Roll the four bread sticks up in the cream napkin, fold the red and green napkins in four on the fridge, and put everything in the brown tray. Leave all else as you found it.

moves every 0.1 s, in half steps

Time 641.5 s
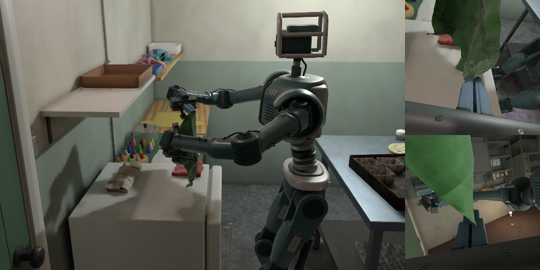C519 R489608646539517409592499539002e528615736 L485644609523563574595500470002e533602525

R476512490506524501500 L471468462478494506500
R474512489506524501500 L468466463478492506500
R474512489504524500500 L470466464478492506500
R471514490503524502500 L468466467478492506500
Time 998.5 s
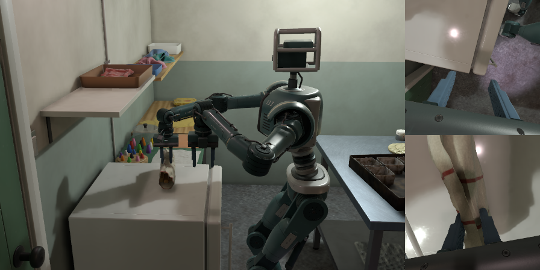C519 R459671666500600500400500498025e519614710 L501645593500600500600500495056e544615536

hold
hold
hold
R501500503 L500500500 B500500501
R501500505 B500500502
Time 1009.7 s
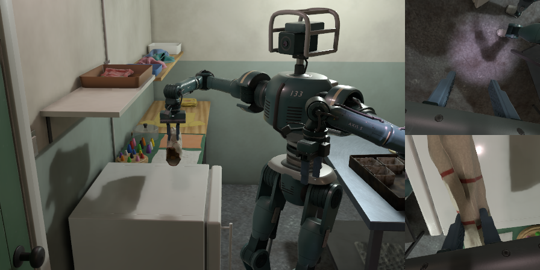C519 R468644667500600500400500499025e503589733 L581624520500600500571500571056e651595513

R500476500e500464500 L500478500e503468502
hold
hold
hold
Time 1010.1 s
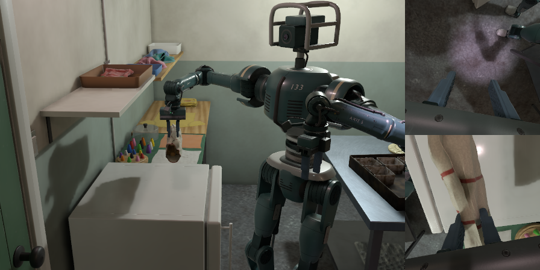C519 R468641667500600500400500499025e503584733 L581621520500600500571500571056e652591513

hold
hold
R501492503
R501482505
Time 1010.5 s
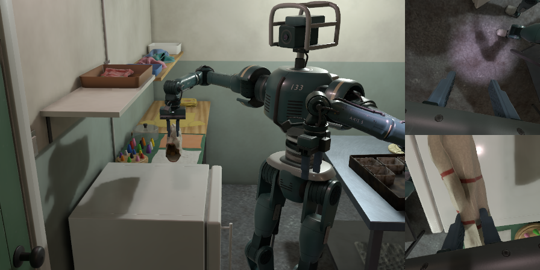C519 R468640668500600500400500499025e503585733 L580621520500600500571500571056e652591513

R503474506
R502470508501500503500
R502466508
R502466508
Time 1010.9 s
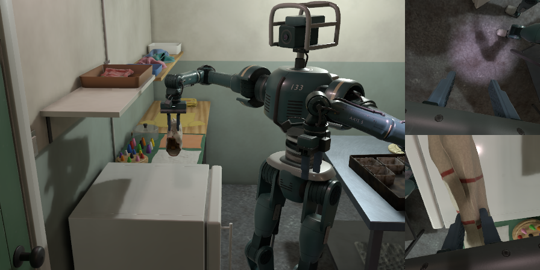C519 R468633669499600500400499499025e504584734 L581621520500600500571500571056e652591513

R500466507502502501500
R500466507
R500464507
R500466507499500502500
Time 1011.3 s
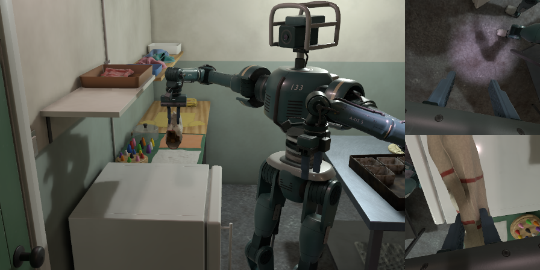C519 R468626671498600500400498500025e505584735 L580621520500600500571500571056e652591513

R500466507
R500468507501502503500
R500466507
R501466505501500503500
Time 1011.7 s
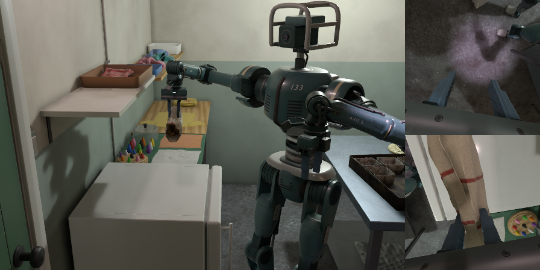C519 R469619672496600500400496500025e505584735 L580621520500600500571500571056e652591513

R500466504501500503500
R499466506500500504500
R499466506500500504500
R500466504
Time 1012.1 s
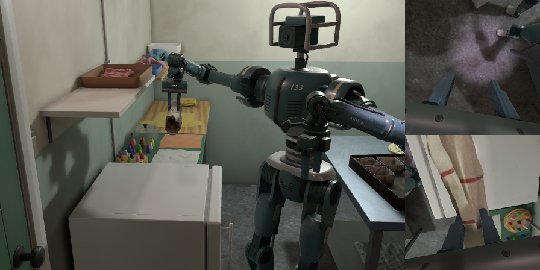C519 R468612674493600500400493500025e505584735 L581621520500600500571500571056e652591513

R498466503501500503500
R497466505500500504500
R497466505500500504500
R499466506502500504500
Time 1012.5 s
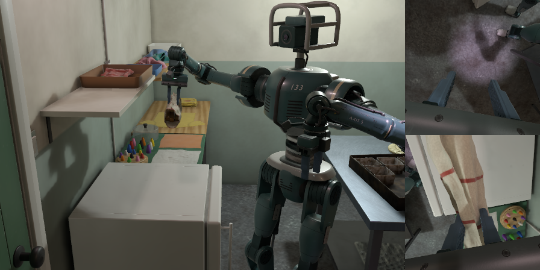C519 R468604674491600500400491500025e504583734 L581621520500600500571500571056e652591513

R498472503501500503500
R499478502
R501480503499500502500
R501478503
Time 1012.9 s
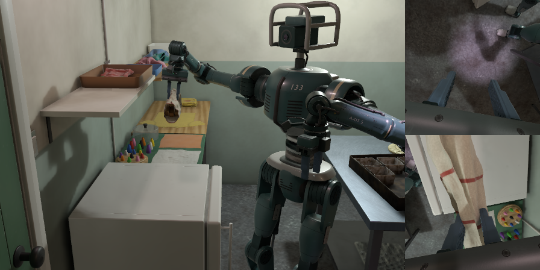C519 R468599675489599499401489500025e503583733 L580621520500600500571500571056e652591513

R500476504501502503500
R497472505501502503500
R497466505500502504500e513464505
R499464506500502504500e517458507
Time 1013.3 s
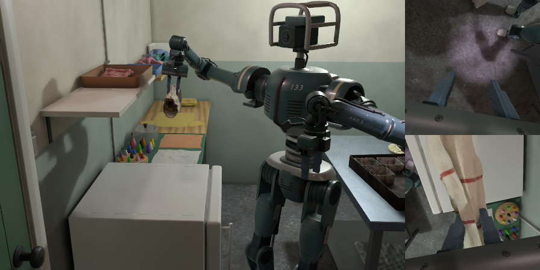C519 R467593676486599500401486501025e504577734 L580621520500600500571500571056e652591513

R499464506e514460504
R499464506500500504500e517458503
R497464505e525448505
R499466506500502504500e529446506
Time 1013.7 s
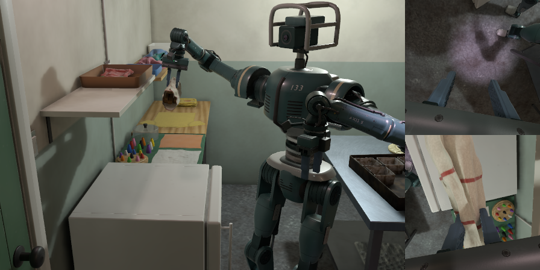C519 R467585677484599500401484502025e508568735 L580621520500600500571500571056e651591513

R499466506500502504500e530448504
R497466505501500505500e532446500
R497466505501500505500e532448498
R497466505500502504500e533452496
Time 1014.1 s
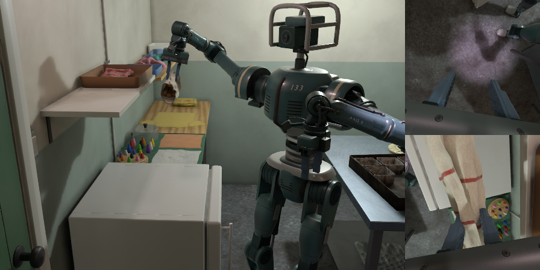C519 R466578678480598501402480502025e515556735 L581621520500600500571500571056e651591513

R496466507500502504500e533454496
R496466507500500504500e532454493
R495468504500500504500e531456490
R495466504500502504500e532458489
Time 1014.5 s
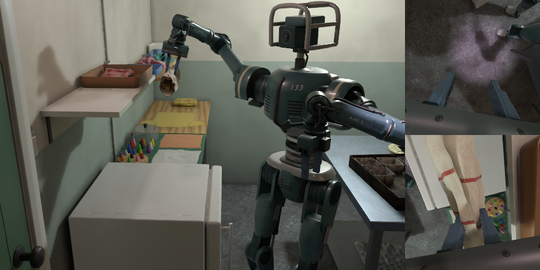C519 R465571679476597501403476503025e522546733 L581621520500600500571500571056e652591513

R496466507500502504500e533458487
R496466507501500505500e529464487
R494466506500500507500
R495466504500502507500
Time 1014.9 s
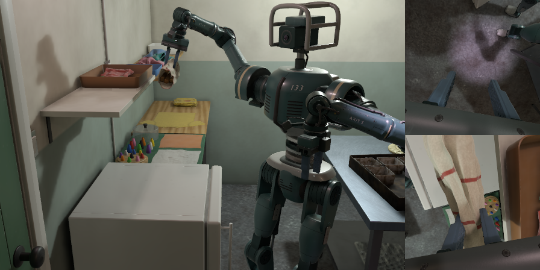C519 R464564681472596501404472504025e527539731 L581621520500600500571500571056e652591513

R494466506500502504500
R494466506500500504500
R494466506500500507500
R494466506500502507500
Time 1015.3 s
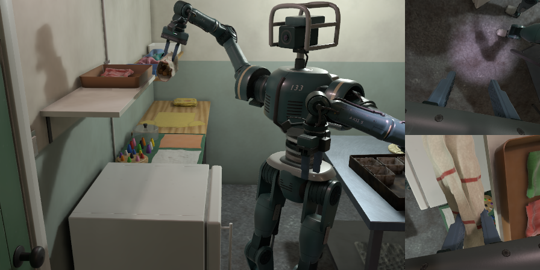C519 R463556682468595502405468504025e529537729 L580621520500600500571500571056e651591513

R493466505501502505500
R493466505501500505500
R493466505500500507500
R494470506
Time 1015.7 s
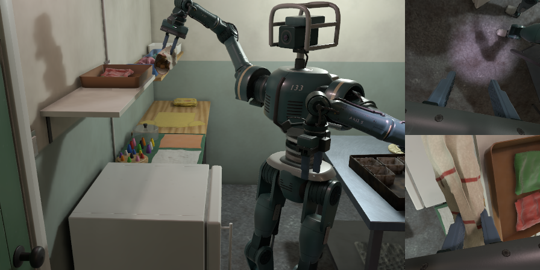C519 R462549683464593502407464505025e530534727 L580621520500600500571500571056e651591513

R495476504500502504500
R497486501
hold
hold
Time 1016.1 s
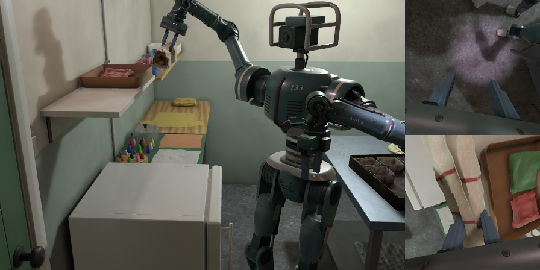C519 R461547683463593502407463505025e530533726 L581621520500600500571500571056e651591513

hold
R494498503
R487498506
R481498509
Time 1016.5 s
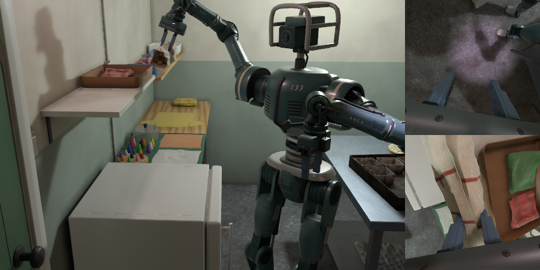C519 R459546684463593502407463505025e530532726 L581621520500600500571500571056e651591513

R476498514501500498500
R475498515
R474498513501500498500
R474498513
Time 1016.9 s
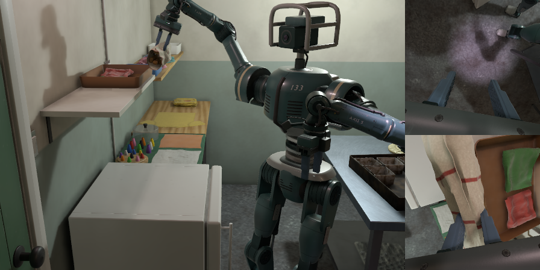C519 R454546687464593503407464505025e527532724 L581621520500600500571500571056e651591513

R474496513498500499500
R474498513
R475498511501500498500
R475500511
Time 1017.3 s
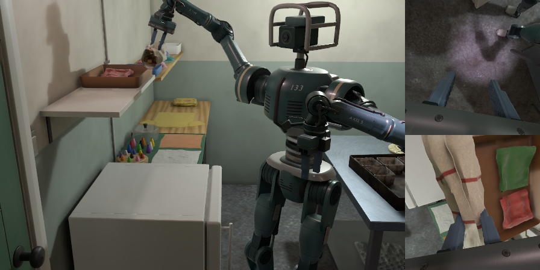C519 R448546690465594502406465505025e524532722 L581621520500600500571500571056e651591513

R475498511501500498500
R474500513
R474500513498500499500
R473500510499500497500
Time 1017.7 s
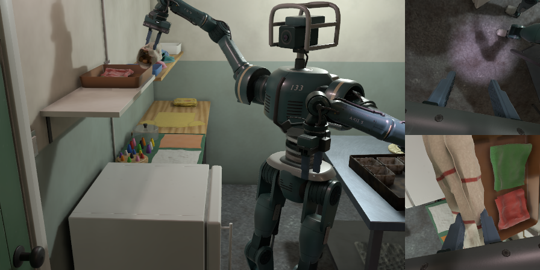C519 R442546692466594502406466505025e520532719 L581621520500600500571500571056e652591513

R473500510
R474500508501500498500
R475502511
R475502511499500497500
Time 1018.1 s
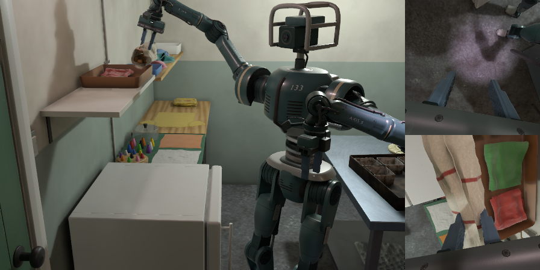C519 R437546694468595502405468505025e516531716 L581621520500600500571500571056e652591513

R473502510
R473502510499502497500
R473502510
R473502510501500498500
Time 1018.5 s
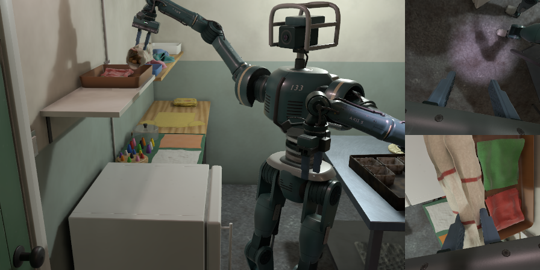C519 R431547696470595502405470506025e511532711 L581621520500600500571500571056e651591513

R473502510501500498500
R473504510499500497500
R474504508
R480502507501500498500
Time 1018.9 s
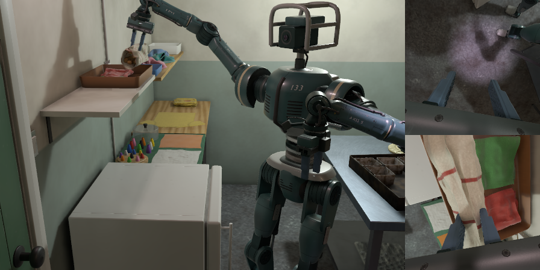C519 R425548698472596501404472506025e506532706 L580621520500600500571500571056e651591513

R485500505
hold
hold
hold
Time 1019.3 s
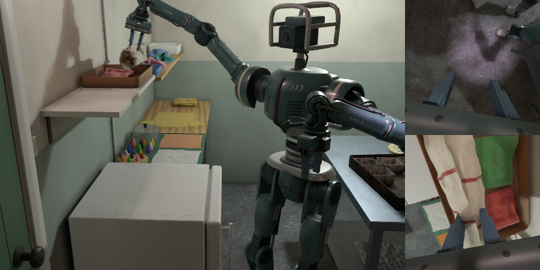C519 R424548698472596502404472505025e504533703 L581621520500600500571500571056e651591513

hold
hold
R500504500
R500506500499500497500
R500510500499500495500
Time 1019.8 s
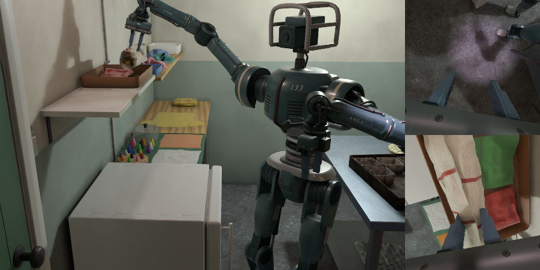C519 R424548698473596502404473505025e504533704 L581621520500600500571500571056e651591513

R500512500499500495500
R502512501500500496500
R502512501500500496500
R502512501500500496500
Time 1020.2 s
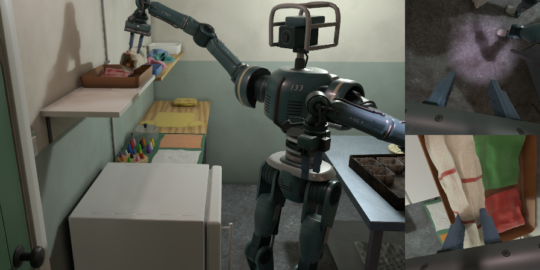C519 R424551698477597501403477505025e503534703 L581621520500600500571500571056e651591513

R500512500500500496500
R501512498501500494500
R501512498500500493500
R501512498499500495500
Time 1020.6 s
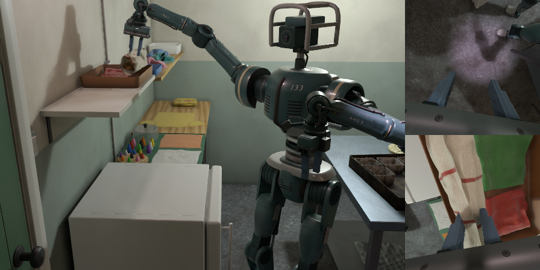C519 R424554698481598502402481505025e501535702 L581621520500600500571500571056e651591513

R502512501500500496500
R502514501500500496500
R502514501500500496500
R502512501499500495500
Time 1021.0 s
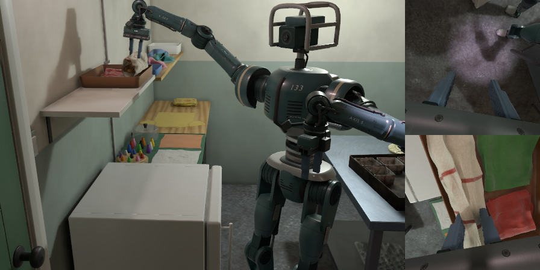C519 R424557698484599501401484506025e500536703 L581621520500600500571500571056e651591513

R502512501
R501512498499500497500
R503512499500500496500
R503512499500500496500
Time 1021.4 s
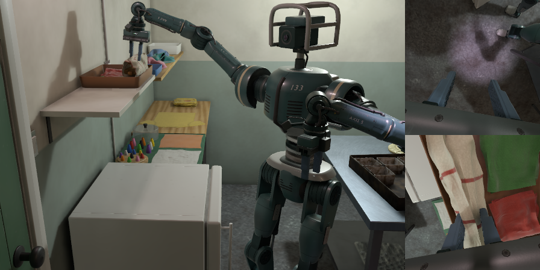C519 R425560698487599501401487506025e500537703 L581621520500600500571500571056e651591513

R500512500500500496500
R500510500500500496500
R502512501500500496500
R503512499499500497500
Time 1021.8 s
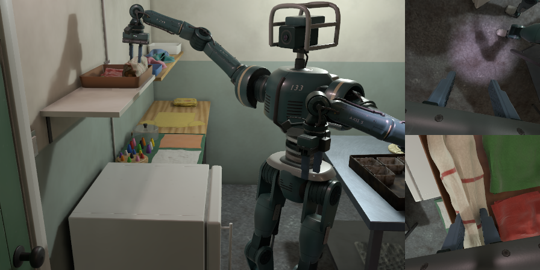C519 R425562698491600501401491506025e499538703 L580621520500600500571500571056e651591513

R503512499499500497500
R502510501499500497500
R500506500499500497500
hold
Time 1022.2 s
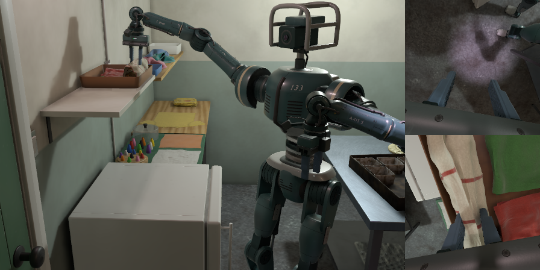C519 R425565699493600500400493506025e498539703 L581621520500600500571500571056e651591513

hold
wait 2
R500500500
hold
R500502500
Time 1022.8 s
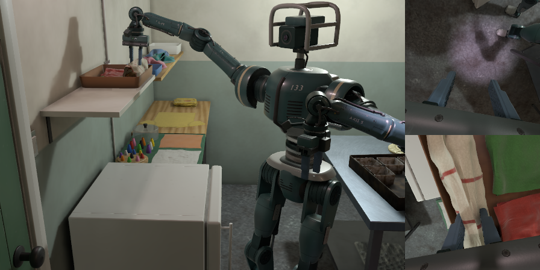C519 R425565698493600500400493506025e498539703 L580621520500600500571500571056e651591513

R502506501501500498500
R502508501
R503508499
R503508499
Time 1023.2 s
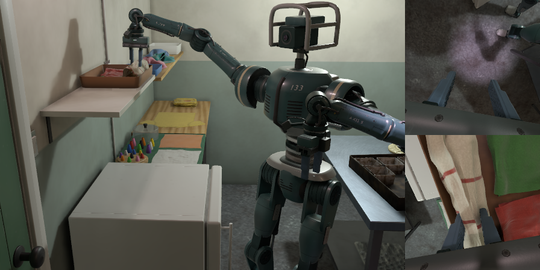C519 R425566698494600501400494506025e498539704 L580621520500600500571500571056e651591513

R503508499
R501508498499500497500
R502508501
R503508499
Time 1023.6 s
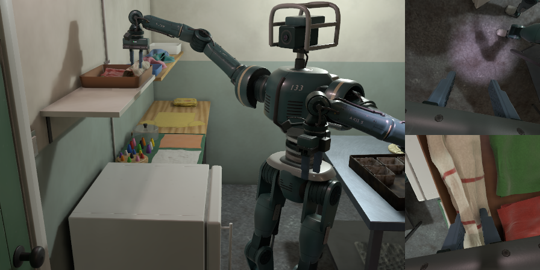C519 R426568698495600501400495506025e499540705 L580621520500600500571500571056e651591513

R503508499
hold
R502502501501500498500
hold
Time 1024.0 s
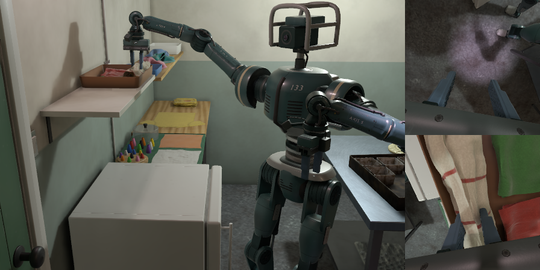C519 R426569698496600501400496506025e499540706 L581621520500600500571500571056e651591513

R500500500
hold
hold
R501502498
R503504499
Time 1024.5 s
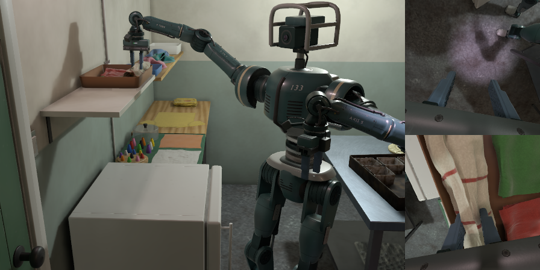C519 R426570698496600501400496506025e499540706 L581621520500600500571500571056e651591513

R502506501498500499500
R503508499499500497500e496510507
R503508499
R503508499
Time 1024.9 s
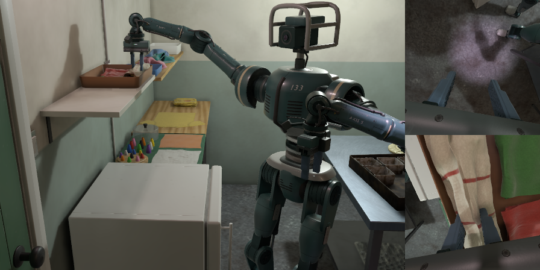C519 R427571698497600501400497506025e499541708 L580621520500600500571500571056e651591513

R504508500499500497500
R504508500
R502506501
R502504501
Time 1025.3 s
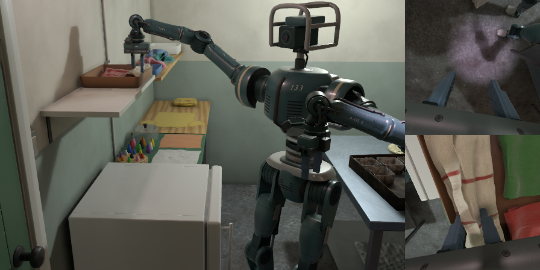C519 R427573698498600500400498506025e499542709 L580621520500600500571500571056e651591513

hold
hold
hold
R500502500
hold
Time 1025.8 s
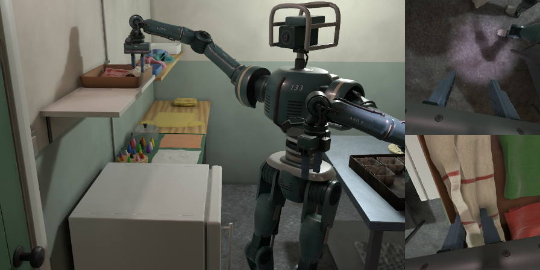C519 R428573698498600500400498506025e499542709 L581621520500600500571500571056e651591513

R500504500
R501506498501500498500
R503508499
R502506501
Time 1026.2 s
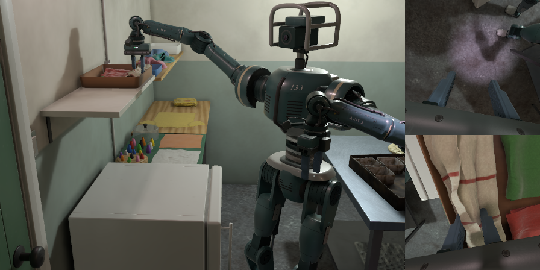C519 R428574698499600501400499506025e499542709 L580621520500600500571500571056e652591513

R500504500
R500502500
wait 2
R500502500
R500504500
